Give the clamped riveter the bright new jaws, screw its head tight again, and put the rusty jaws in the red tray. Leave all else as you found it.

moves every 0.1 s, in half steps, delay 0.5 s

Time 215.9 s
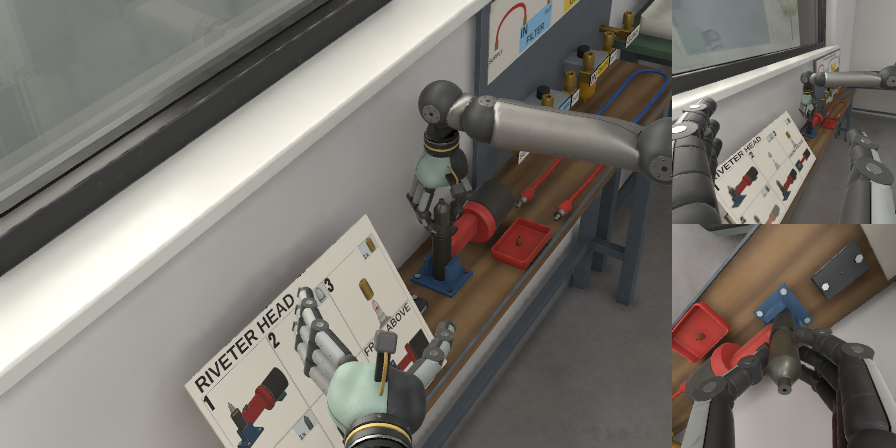C539 R527750555500600500405500470025t500479646i523517647m500522648r477517647e607692513 L496665407502507600598521497126t500576645i523426647m500426647r477426647e570660316

Ri500493500r500494500
Rt500502500i500498499r500499500
Rt500515495i500492496m500492498r500494497
Rt500528487i500485492m500485495r500488493
Rt500535480i500479489m500479492r500484491
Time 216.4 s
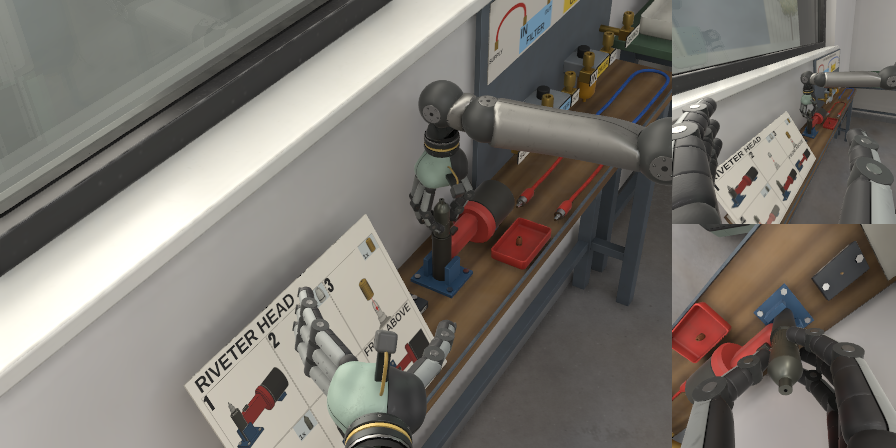C539 R527750555500600500405500470026t500478645i523511647m500522647r477511647e607692513 L496665407502507600598521497126t500576645i523426647m500426647r477426647e570660316

Rt500530484i500482491m500481493r500490495
R500496503501524501500t500531482m500477491r500494497
R499496501500568500500i500494497m500474490r500498499
R500496503500598500500t500530482i500495498m500471489r500498499
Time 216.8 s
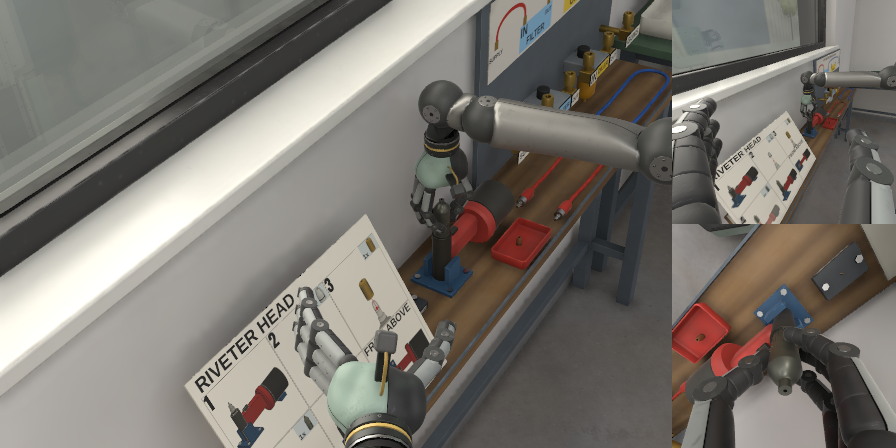C539 R527750555500600500405500470023t500480645i523508647m500521647r477504645e607692513 L496665407502507600598521497126t500576645i523426647m500426647r477426647e570660316

R500494503500608500500i500497500
R499494501501612501500i500500501m500470488r500499500
R498494504501610501500i500504503m500468487e476486506
R498494507499612501500i500507503m500467486
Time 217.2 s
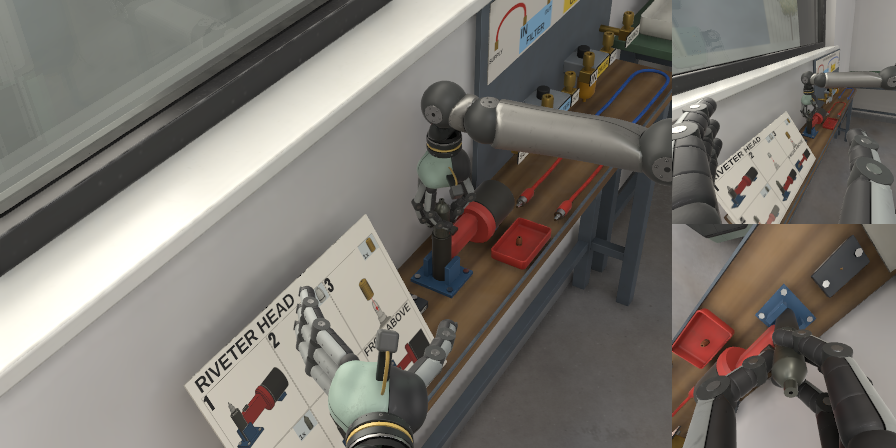C539 R528750555500600500403500477021t500485643i523498643m500524647r477492639e608692513 L496665407502507600598521496126t500576645i523426647m500426647r477426647e570660316

R498494510499612501500t500527484i500510505m500465485
R500494508500590500500i500506503
R501494513501546501500i500509504
hold
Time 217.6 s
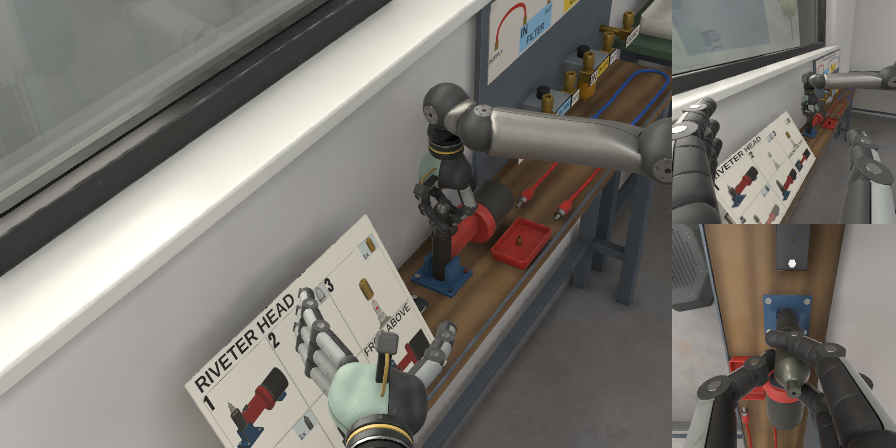C539 R529750554500600500419500559021t500487642i523491640m500526647r477490638e607692513 L496665407502507600598521497126t500576645i523426647m500426647r477426647e570660316

R505496514500506500500i500503501
hold
hold
Rt500514493i500502501m500481494
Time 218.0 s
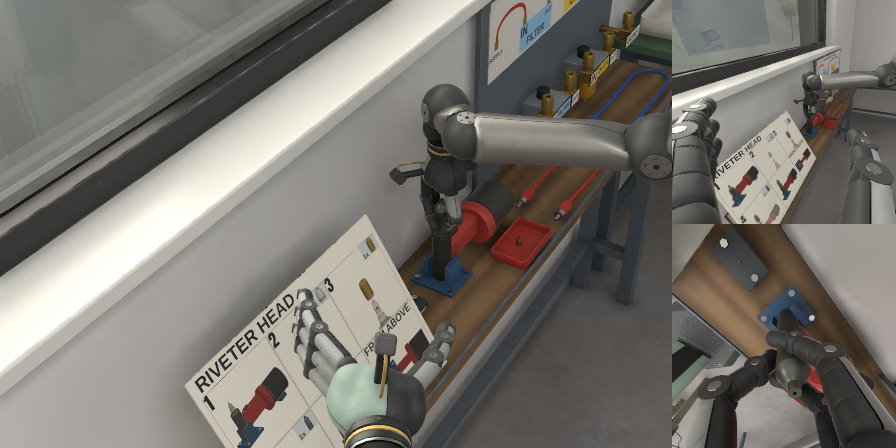C539 R528750552500600500473500596021t500487642i523494642m500526648r477490638e602689513 L495665407502507600598521497126t500576645i523426647m500426647r477426647e570660316

Rt500501500i500501500m500499500
Rt500499500m500501500r500501500
Ri500503501
Rt500501499m500502500r500502500
Rt500501499i500505501r500502500
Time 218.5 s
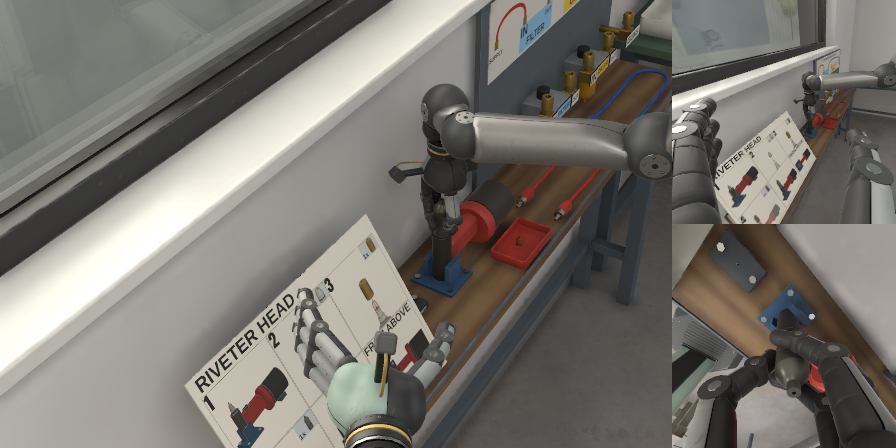C539 R528750552500600499475501597021t500487642i523496643m500526648r477490638e602689513 L496665407502507600598521497126t500576645i523426647m500426647r477426647e570660316

Rt500498499i500511502m500505499r500506501
Rt500491500i500519503m500507499r500519505
Rt500485501i500536505m500508499r500526507
Rt500485502i500536505m500504500r500527506
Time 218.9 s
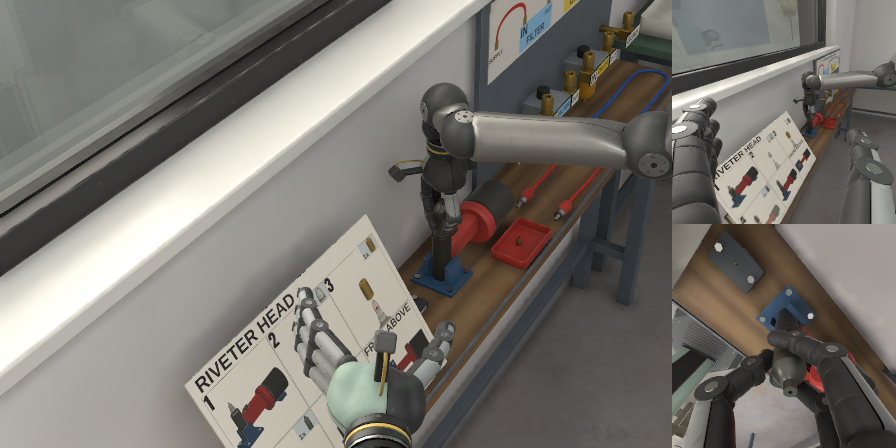C539 R528750553501600500476501597026t500483643i523494641m500527648r477491638e602689514 L496665407502507600598521497126t500576645i523426647m500426647r477426647e570660316

Rt500493502i500538503m500501500
Rt500499501i500512502m500498500r500511502
R499492499t500498500i500502501m500502500r500510501
R494482497i500495501m500502500
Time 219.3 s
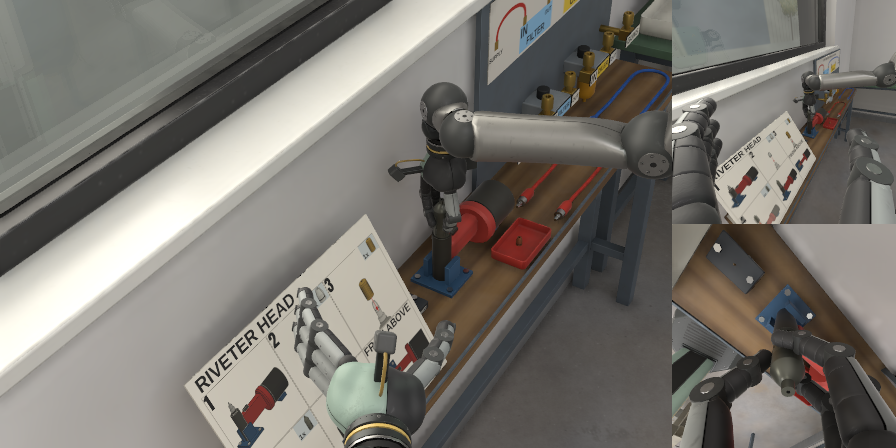C539 R528750554500600500476500597036t500478643i523501641m500532647r477502641e602689514 L495665407502507600598521497126t500576645i523426647m500426647r477426647e570660316

R494466500501500501500t500499500i500496500m500501500
R499452501503500503500m500499500
R504446502503500506500m500498500
R508446500503500506500m500497500
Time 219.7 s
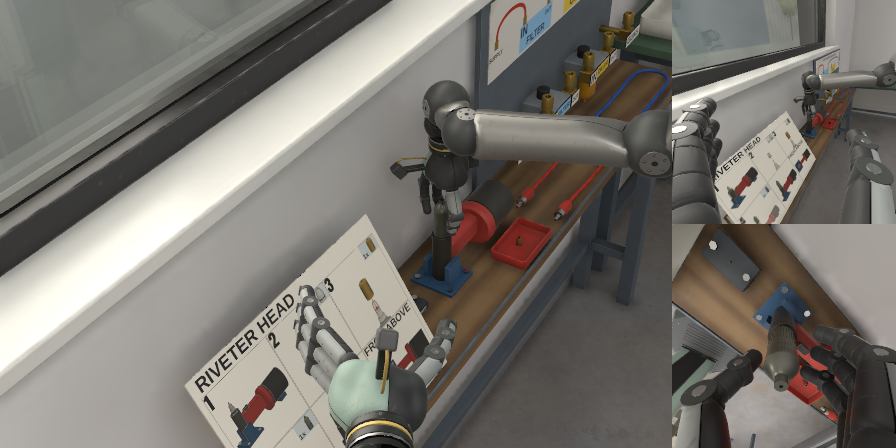C539 R529750555500600500477500597048t500469645i523536646m500534647r477525646e602689514 L496665408502507600598521496126t500576645i523426647m500426647r477426647e570660316

R513452496505498509500t500496500i500504500m500502500r500505500
R520464492511494515500t500493500i500507500m500505500r500508500
R530474489518492519500i500506500m500505500r500507500
R537474485520490522500m500502500
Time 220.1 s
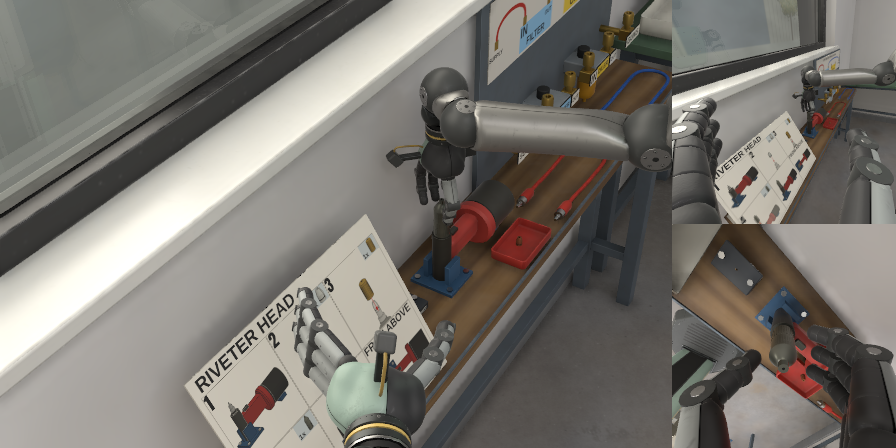C539 R527741554499600502477498597050t500467645i523532646m500535647r477530646e603688518 L496665407502507600598521497126t500576645i523426647m500426647r477426647e570660316

R543472482522488524500
R546474482523486525500
R555474483522484524500t500496500i500503500m500503500r500503500
R565474479522482518500t500493500i500507500m500506500r500506500
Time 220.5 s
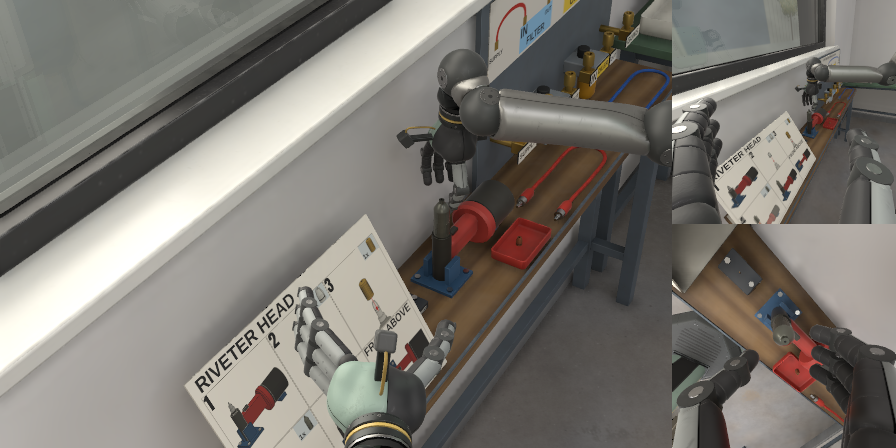C539 R530732553489599508475489596056t500464645i523536646m500537647r477536646e611691523 L496665407502507600598521497126t500576645i523426647m500426647r477426647e570660316

R573476476523480514500t500490500i500510500m500509500r500509500
R575478475524480511500t500489500i500511500m500511500r500511500
R565482479520484507500t500490500i500510500m500510500r500510500
R544488486513488505500t500493500
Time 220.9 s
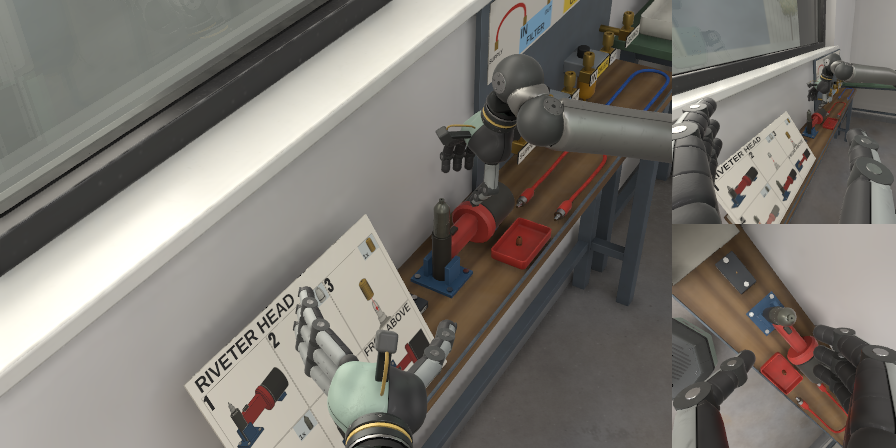C539 R539726549470593522469468590060t500461645i523538646m500538647r477538646e630697522 L496665407502507600598521496126t500576645i523426647m500426647r477426647e570660316

R524496494506494503500
hold
hold
R503500503
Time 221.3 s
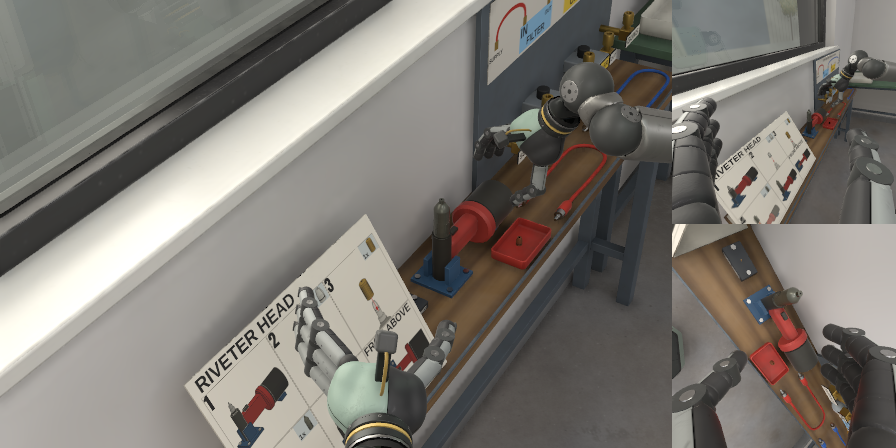C539 R554721544456584532461451578080t500451645i523548647m500548647r477548647e653699518 L496665407502507600598521496126t500576645i523426647m500426647r477426647e570660316

hold
R504498502
hold
hold
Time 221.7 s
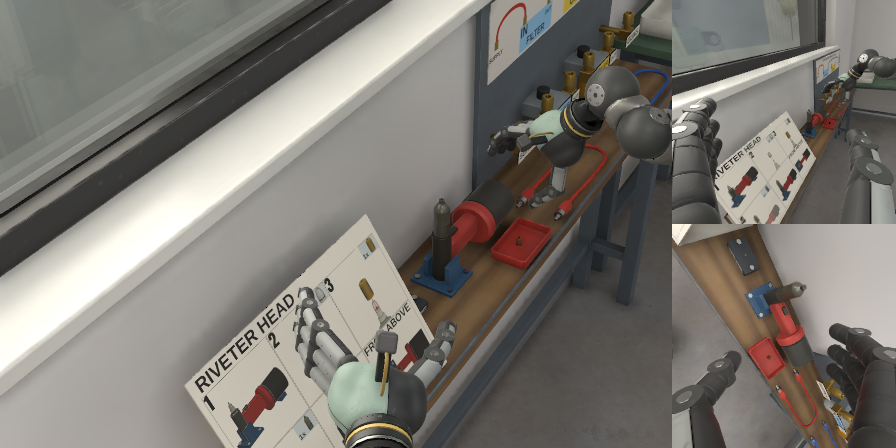C539 R558720542454582533459447574089t500446645i523553647m500553647r477553646e661699513 L496665407502507600598521497126t500576645i523426647m500426647r477426647e570660316

hold
hold
hold
hold
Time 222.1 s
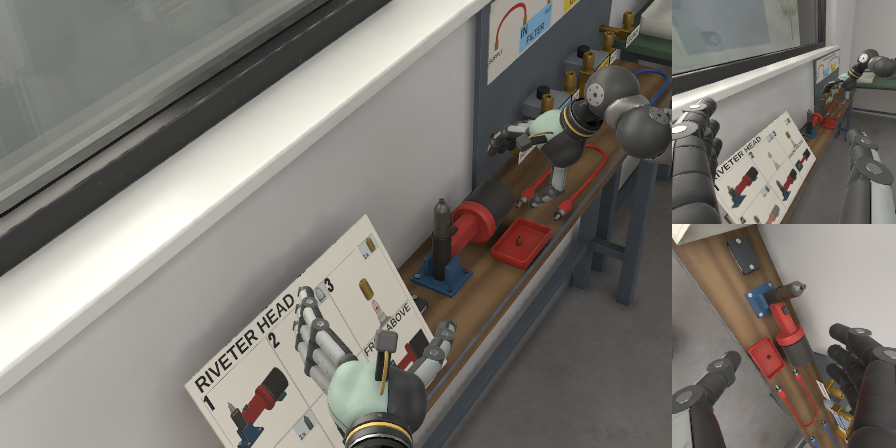C539 R558720543454582533459447574089t500446645i523553647m500553647r477553646e661699513 L496665407502507600598521497126t500576645i523426647m500426647r477426647e570660316

hold
hold
hold
hold
